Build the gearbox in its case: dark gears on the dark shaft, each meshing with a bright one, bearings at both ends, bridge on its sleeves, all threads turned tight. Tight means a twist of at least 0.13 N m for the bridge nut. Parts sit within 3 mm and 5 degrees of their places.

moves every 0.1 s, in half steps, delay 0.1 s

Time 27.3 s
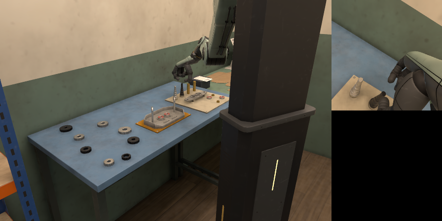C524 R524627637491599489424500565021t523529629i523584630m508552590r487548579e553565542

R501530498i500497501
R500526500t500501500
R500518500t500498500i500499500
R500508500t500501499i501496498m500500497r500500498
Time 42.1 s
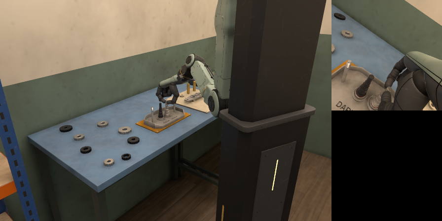C524 R500631566488599496421493561002t522540628i525569631m508554576r487552567e551593472

R463464484500506500500t500492501i499508500m500499504r500498504
R441474470500512500500t500490501i498511500m500500507r500497507
R430484454498516499500t500490501i498512500m500500507r500497508
R426490442497518501500t500490500i498512499m500500507r500499507
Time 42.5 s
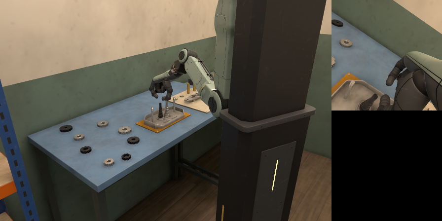C524 R492625563489599496424494564013t522533629i524576631m508553580r487550571e551593471

R430494435499518502500m500499506r500499505
R437500430499516502500i499505500m500499505r500500504
R445502430498516503500t500500499
R450504429496516502500t500501500
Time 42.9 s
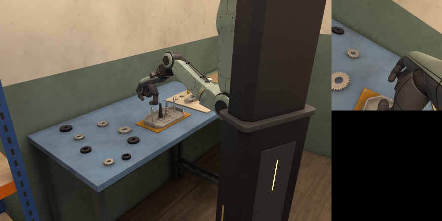C524 R475624547488599497434495575028t522523629i522588630m508553589r487548579e556593465

R453504428497514501500
R458506427497514501500
R462506425497516501500
R466508422497516501500
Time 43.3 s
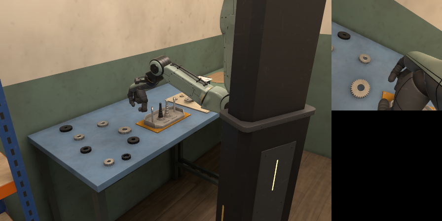C524 R467624533488599497443496582027t522524629i522588630m508553589r487549580e561592464

R469510422497514501500
R473512419496514502500
R476514417496516502500
R480516415496516500500
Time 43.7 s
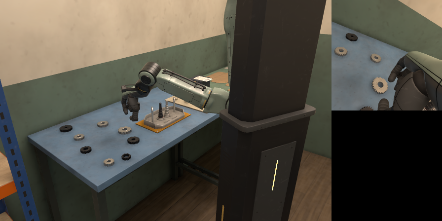C524 R459627513487599498455496589027t522524629i522588630m508553589r487549580e565592467

R487518412496516500500
R491522409496516500500
R499528407496516500500
R505534409496518500500
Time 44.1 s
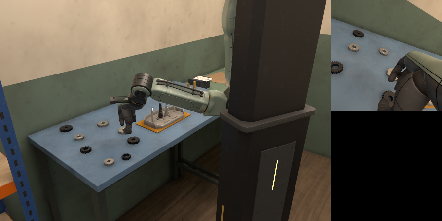C524 R456631494486599498467497594027t522524629i522588630m508553589r487549580e563593471

R509542421494516499500
R514546436495514497500
R514546459497510498500
R507540481497504498500
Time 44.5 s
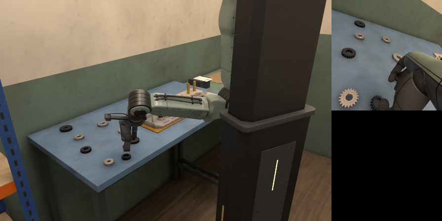C524 R458639479486599498477498597027t522524629i522588630m508553589r487549580e560593474

R504524493
hold
hold
hold
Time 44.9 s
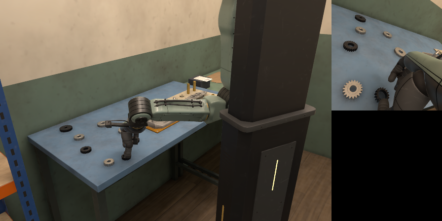C524 R460644476486599498479499598027t522524629i522588630m508553589r487549580e560593474

R499522502
R499542502
R499542502
R500530500
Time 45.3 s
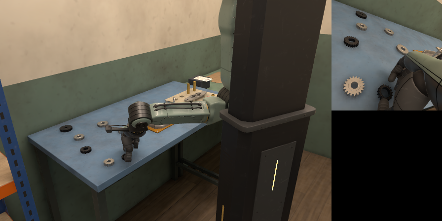C524 R459649476487599497479500598027t522524629i522588630m508553589r487549580e560593474

R500516500
hold
hold
Rt500503500i500497500
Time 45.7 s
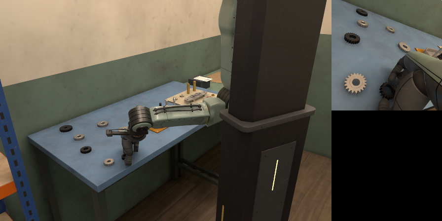C524 R459653476486599497479500598027t522524628i522588630m508553589r487549580e560593474

R500504500t500507500i500493500
Rt500510500i501490500
Rt500510501i501489501
R502504501i500496501
Rt500497499i500499499
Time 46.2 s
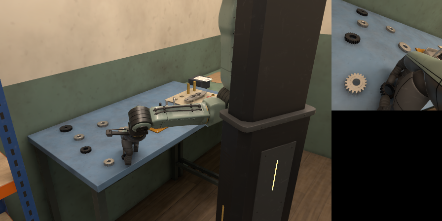C524 R459653476486599497479500598015t522532629i523580630m508553589r487549580e560593474

Rt501502497i501494496m500500497r500500497
Rt501507496i502489495m500500496r500500496
Rt501509497
Rt501511497i502487496m500500496r500500497
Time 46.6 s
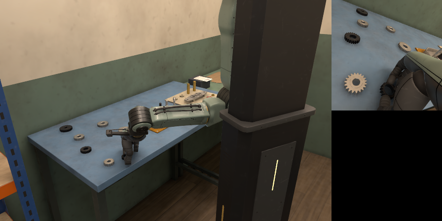C524 R459653476486599497479500598015t522531627i523578629m508553588r487549578e560593474

Rm500500496r500500497
Rm500500496r500500497
Rm500500496r500501497
Rm500500496r500501497
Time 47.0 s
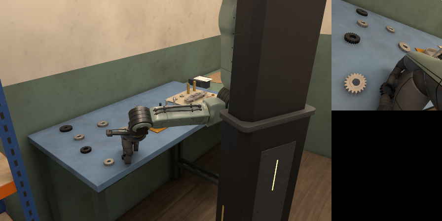C524 R459653476486599497479500598013t523533628i523578630m508553582r487549573e560593474

hold
Ri502486495m500501497r500501497
R502494501
R502480501
